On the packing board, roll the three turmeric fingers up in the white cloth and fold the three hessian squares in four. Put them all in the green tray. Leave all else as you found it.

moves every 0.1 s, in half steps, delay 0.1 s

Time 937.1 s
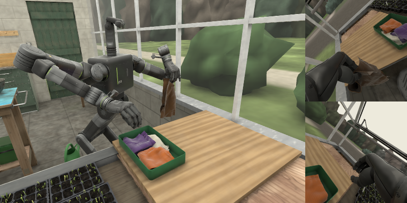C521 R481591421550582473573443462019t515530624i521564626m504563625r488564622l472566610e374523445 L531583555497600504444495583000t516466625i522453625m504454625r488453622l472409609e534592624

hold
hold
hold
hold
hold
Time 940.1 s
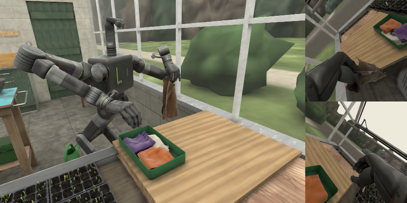C521 R481591421550582473573443462019t515530624i521564626m504563625r488564622l472566610e374523445 L531583555497600504444495583000t516466625i522453625m504454625r488453622l472409609e534592624

hold
hold
hold
hold
hold
L501508504e496500513
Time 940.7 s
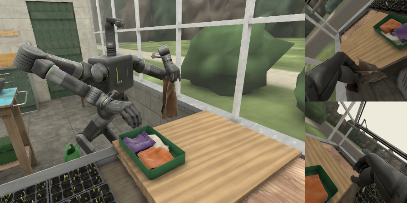C521 R481591421550582473573443462019t515530624i521564626m504563625r488564622l472566610e374523445 L531583555497600504444495583000t516466625i522453625m504454625r488453622l472409609e534592624

L499518504500502498500e493502528
L497528507497502496500e488502543
L498534509e484500554
L498538509496500499500e481498559
L499538506495500497500e482496554
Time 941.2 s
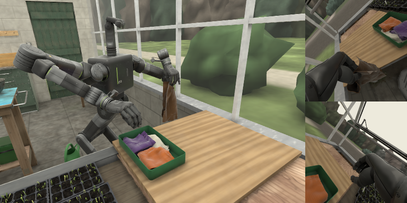C521 R481591421550582473573443462019t515530624i521564626m504563625r488564622l472566610e373522445 L530591557499600502445498584000t516466625i522453625m504454625r488453622l472409609e530592636

L505532495e490492534
L515524481498500498500e497498507
L519514470
L520508468
L522502467
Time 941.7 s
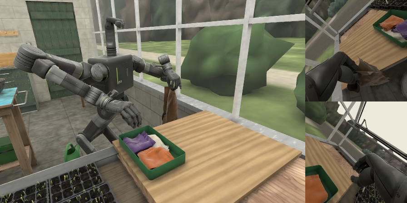C521 R481591421550582473573443462019t515530624i521564626m504563625r488564622l472566610e374523445 L533597551500600500445500584000t516466625i522453625m504454625r488453622l472409609e530592637

L522504467
L522504465
L520504468
L522504467
L522508467
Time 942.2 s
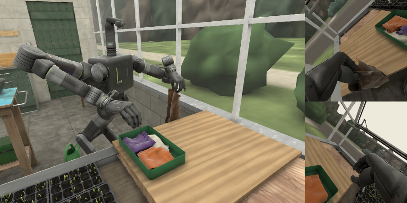C521 R481591421550582473573443462019t515530624i521564626m504563625r488564622l472566610e374522445 L539599542500600501445500584000t516466625i522453625m504454625r488453622l472409609e532593628

L520510468
L519512470
L521514470
L521514470
L519514472
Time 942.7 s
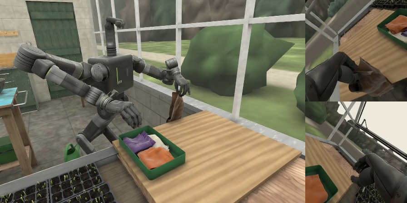C521 R481591421550582473573443462019t515530624i521564626m504563625r488564622l472566610e374522445 L545602532500600501445500584000t516466625i522453625m504454625r488453622l472409609e533594620

L519514472
L519514470
L519514470
L519518472
L519520474e493514475
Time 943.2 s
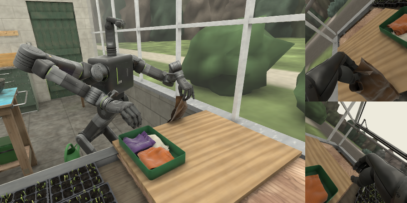C521 R481591421550582473573443461019t515530624i521564626m504563625r488564622l472566610e374522445 L550607524500600500445500584000t516466625i522453625m504454625r488453622l472409609e533595614

L518522476e491516475
L515524475
L515526475
L515524475
L516524477
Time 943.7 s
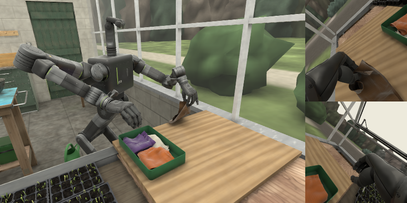C521 R481591421550582473573443462019t515530624i521564626m504563625r488564622l472566610e374522445 L554614516500600501445500584000t516466625i522453625m504454625r488453622l472409609e532598608

L516524477
L516524477
L516524477
L516526477
L516526477
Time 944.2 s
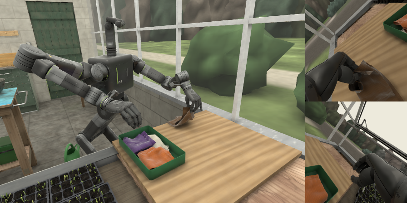C521 R481591421550582473573443462019t515530624i521564626m504563625r488564622l472566610e374522445 L559621509500600501445500584000t516466625i522453625m504454625r488453622l472409609e531600602

L515524475
L514524477
L511518484
L508512490
hold
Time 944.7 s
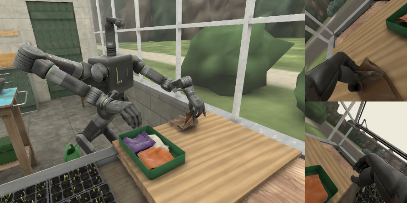C521 R481591421550582473573443461019t515530624i521564626m504563625r488564622l472566610e374522445 L562627504500600500445500584000t516466625i522453625m504454625r488453622l472409609e529600597

hold
hold
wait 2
L498496502
hold
hold
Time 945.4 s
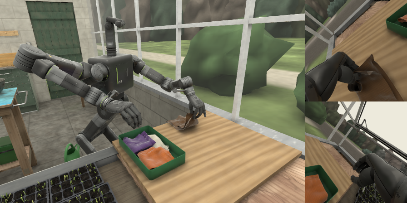C521 R481591421550582473573443462019t515530624i521564626m504563625r488564622l472566610e374522445 L562627504501600500445500584000t516466625i522453625m504454625r488453622l472409609e529600597

hold
L496498509498500498500
L491496518493500497500
L487496525489500494500
L484494532486500492500
L482496534484500491500
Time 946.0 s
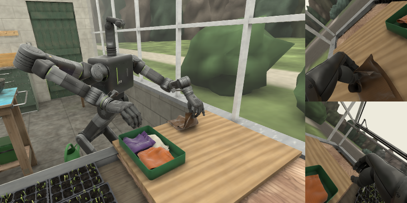C521 R481591421550582473573443462019t515530624i521564626m504563625r488564622l472566610e374522445 L560627507504600494445507583000t516466625i522453625m504454625r488453622l472409609e528604605

L482496534484500491500
L482498534484500491500
L482500532484500491500
L482504532484500491500
L482506534484500491500
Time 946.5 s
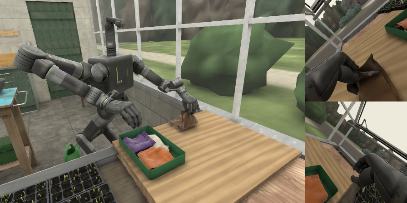C521 R481591421550582473573443462019t515530624i521564626m504563625r488564622l472566610e374522445 L555626515513597479447525581000t516466625i522452625m504454625r488453622l472409609e522610620

L482508534484500489500
L482508532484500489500
L482508532484500489500
L482508532482500489500
L482510532482500489500
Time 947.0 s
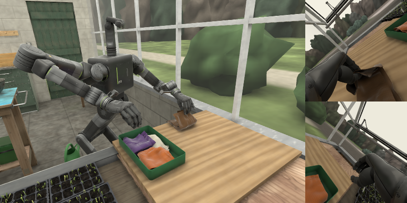C521 R481591421550582473573443462019t515530624i521564626m504563625r488564622l472566610e373523445 L550628523523591465450542576000t516466625i522452625m504454625r488453622l472409609e511616635

L484510532484500489500
L484512532484500489500
L484514532484500491500
L483514530484500491500
L485516529486500491500
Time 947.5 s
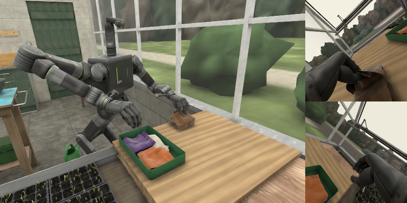C521 R481591421550582473573443462019t515530624i521564626m504563625r488564622l472566610e373523445 L545631531532581451456559568000t516466625i522452625m504454625r488453622l472409609e497619647

L487518527488500492500
L487520527486500492500
L485520527486498492500
L485522527486498492500
L487520525486500492500
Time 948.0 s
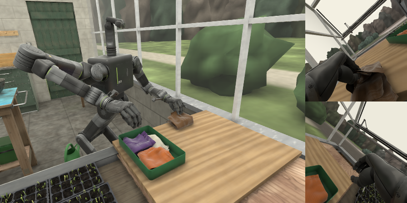C521 R481591421550582473573443462019t515530624i521564626m504563625r488564622l472566610e373523445 L541636538538571441460570559000t516466625i522452625m504454625r488453622l472409609e480623653

L487520525488500492500
L487520527488500492500
L487520527488500492500
L492516520491500494500
L494510513493500495500
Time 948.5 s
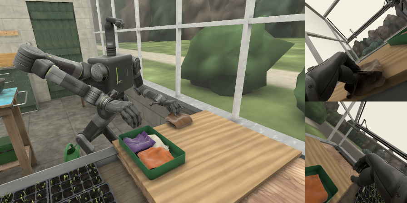C521 R481591421550582473573443462019t515530624i521564626m504563625r488564622l472566610e374523445 L537640545543561434466579551000t516466625i522452625m504454625r488453622l472409609e466624654

L499504506
hold
hold
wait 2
L504500499
hold
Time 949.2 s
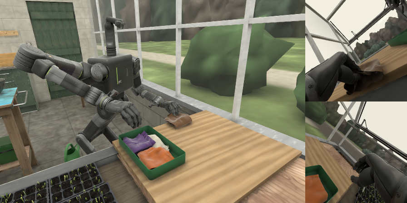C521 R481591421550582473573443462019t515530624i521564626m504563625r488564622l472566610e374523445 L536641546544559432468581549000t515466625i522452625m504454625r488453622l472409609e464625654

L504502499
hold
hold
L504502497503500504500
L505504495507500505500
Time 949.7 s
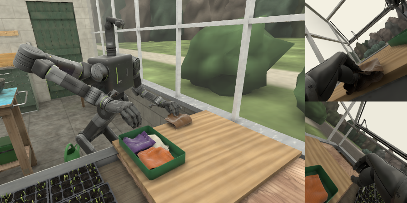C521 R481591421550582473573443462019t515530624i521564626m504563625r488564622l472566610e374523445 L537642545544560433467580550000t516466625i522452625m504454625r488453622l472409609e465625653

L508506490509500506500
L510506488512500510500
L510508488514500509500
L508508490514500509500
L507506493512500508500
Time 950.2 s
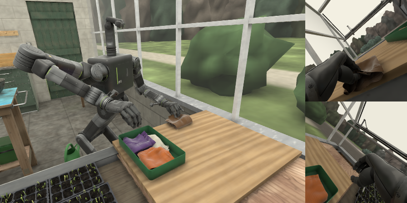C521 R481591421550582473573443462019t515530624i521564626m504563625r488564622l472566610e374523445 L538644543539570440461571558000t516466625i522452625m504454625r488453622l472409609e474623654

L505504495507500505500
hold
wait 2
L502500502
L502502502
L502504500
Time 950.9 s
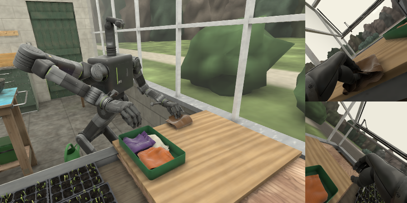C521 R481591421550582473573443462019t515530624i521564626m504563625r488564622l472566610e374522445 L539645542537573443460569561000t516466625i522452625m504454625r488453622l472409609e477623654

L502504500
L502504500
L502506502
L502506502
L502504502
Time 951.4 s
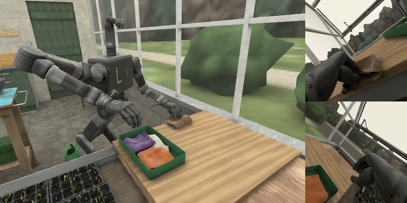C521 R481591421550582473573443462019t515530624i521564626m504563625r488564622l472566610e374522445 L539646542537573443460569561000t516466625i522452625m504454625r488453622l472409609e476623654

L502504500
L502504500
L502504500
L502504502
L502506502
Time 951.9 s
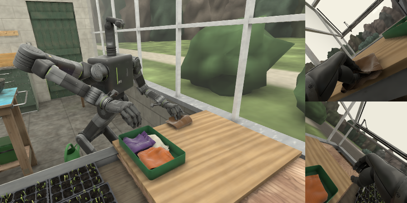C521 R481591421550582473573443462019t515530624i521564626m504563625r488564622l472566610e374522445 L539647542537573443460569561000t516466625i522452625m504454625r488453622l472409609e476623653

L502506500
L502506500
L502500502
hold
hold
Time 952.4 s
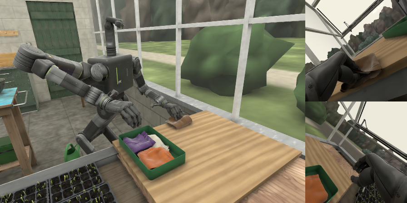C521 R481591421550582473573443462019t515530624i521564626m504563625r488564622l472566610e374523445 L539648542537573443460569561000t516466625i522452625m504454625r488453622l472409609e476623653

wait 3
L500500502
L499500504
L499500506
L500500508
L498500509
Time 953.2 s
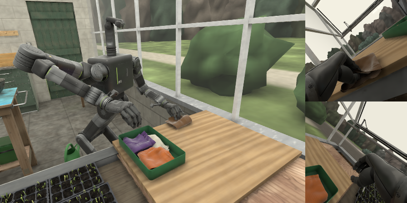C521 R481591421550582473573443462019t515530624i521564626m504563625r488564622l472566610e373523445 L538648543538573443460569561000t516466625i522452625m504454625r488453622l472409609e475623654

L497500507
L499500506
L499500506
L499500506
L499500506
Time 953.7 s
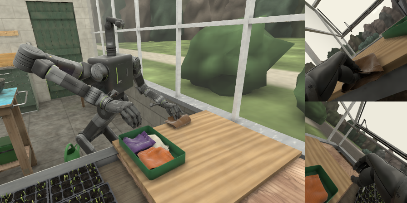C521 R481591421550582473573443462019t515530624i521564626m504563625r488564622l472566610e374522445 L537648545537573442460569561000t515466625i522452625m504454625r488453622l472409609e473622656

hold
hold
L502500502
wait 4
L502502502
hold
hold
hold
L500498502498500498500
L500494502495500497500
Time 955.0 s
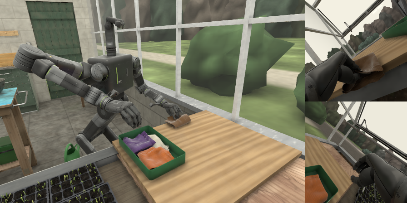C521 R481591421550582473573443462019t515530624i521564626m504563625r488564622l472566610e374522445 L537648546538573442460569560000t516466625i522452625m504454625r488453622l472409609e472622656

L500492502493500495500
L499490504490500492500
L498494509488500492500
L496498511486500492500
L496500513486500492500
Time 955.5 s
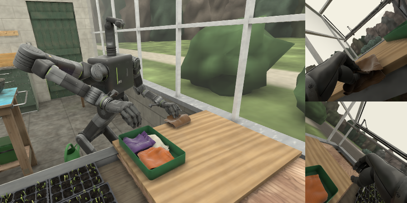C521 R481591421550582473573443462019t515530624i521564626m504563625r488564622l472566610e374522445 L536646547542565437464576555000t515466625i522452625m504454625r488453622l472409609e465624655

L494502513488500492500
L496504511491500494500
L499502506493500495500
L501502504
hold
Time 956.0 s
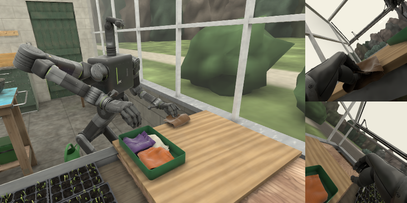C521 R481591421550582473573443462019t515530624i521564626m504563625r488564622l472566610e374523445 L534646549546556431469583547000t515466625i522452625m504454625r488453622l472409609e459625653

hold
hold
L502496500t500490497i499503499m500499500r499497500l500502501
L504494497t500501499i500490502m500489501r499486502l500505501
L504494497t500512500i500477502m500478502r499476501l501512501
L504494497t500516500i500476500m501477500r500477500l501512500
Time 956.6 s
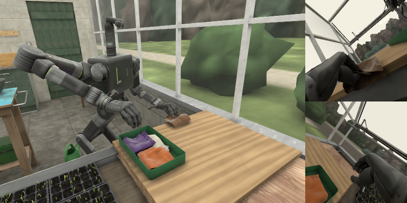C521 R481591421550582473573443462019t515530624i521564626m504563625r488564622l472566610e374523445 L535645549546556431469583547010t515468624i522443627m503443626r487440623l472416610e460625653

L504494497i499483499r500489499l500507499
L506494497i499491499m500492499r501496499
L506496497i499497499r501497499
L504496497i500499499
L504494499m500499500
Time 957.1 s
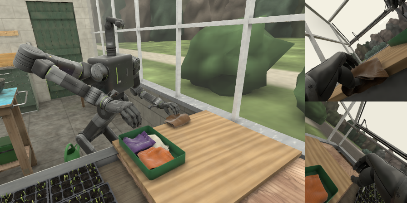C521 R481591421550582473573443462019t515530624i521564626m504563625r488564622l472566610e374523445 L535644548546556431469583547040t515481624i521426625m504426625r488426622l472423609e461625653

L504494499
L504494497
L504494497
L506494497
L506494497
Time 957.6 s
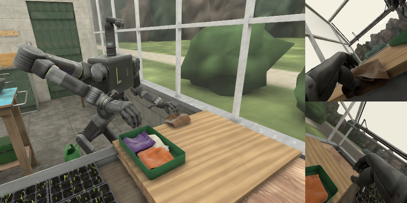C521 R481591421550582473573443462019t515530624i521564626m504563625r488564622l472566610e374523445 L536642547546557431469583547040t515481624i521426625m504426625r488425621l472423609e462625653

hold
hold
hold
L499500504t500504500i500496500m500496500r500496500l500496500
L496498509t500509500i500490500m500490500r500490500l501492500
L494498513498500500500t500514500i500486500m500486500r500486500l501489500
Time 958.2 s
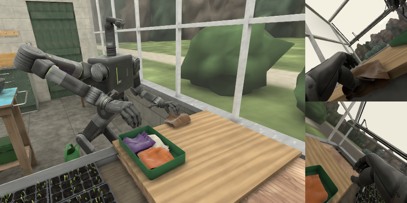C521 R481591421550582473573443462019t515530624i521564626m504563625r488564622l472566610e374523445 L535641548546556431469583547049t515485624i521421625m504421625r488421622l472419609e461625654

L493498518t500517500i500484500m500484500r500484500l501488499
L491498518498500500500t500515500i500487500m500486500r500487500l500490497
L491498518498500498500i500492500r500491500l500491497
L491498518i500496500
L493498518
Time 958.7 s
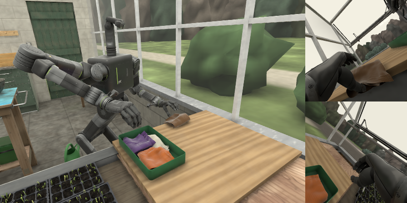C521 R481591421550582473573443462019t515530624i521564626m504563625r488564622l472566610e374523445 L533641552546555430470584546087t515505624i521403625m504402626r488402622l473403606e457622657

L491498518498500500500
L491498518
L492500520498498500500
L493500518498498498500
L493506516
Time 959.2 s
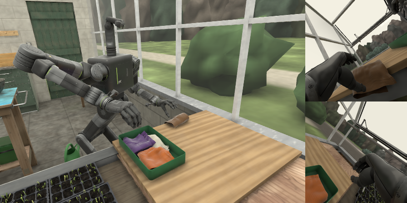C521 R481591421550582473573443462019t515530624i521564626m504563625r488564622l472566610e374523445 L530640557547553430470585544088t515505624i521402625m504402625r488402622l472402605e452620659

L494512513
L498518509
L501520504
L500520502
L500518502
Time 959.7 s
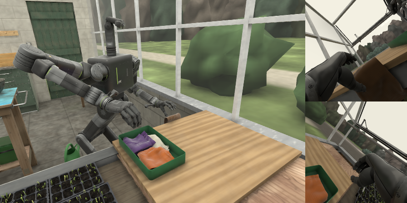C521 R481591421550582473573443462019t515530624i521564626m504563625r488564622l472566610e374523445 L528645559547553430470585544088t515505624i521402625m504402625r488402622l472402605e450620659

L500514502
L502510502
hold
hold
L502500500
